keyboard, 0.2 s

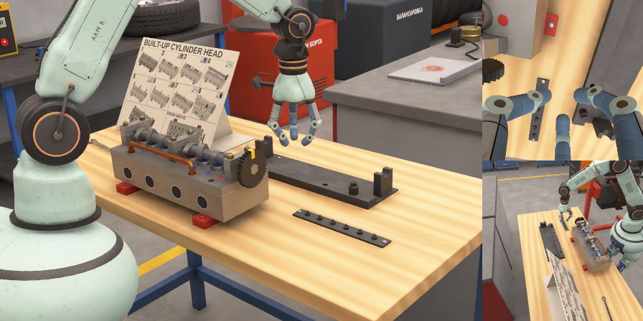R 86 499 1329, -1 100 0, 88 1 48, 32, tips 0 -24 146, 20 12 146, -21 12 146. Base. Camera 655, -2 38 92, 100 6 0

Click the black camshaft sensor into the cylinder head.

> d52 f6 s5 e3
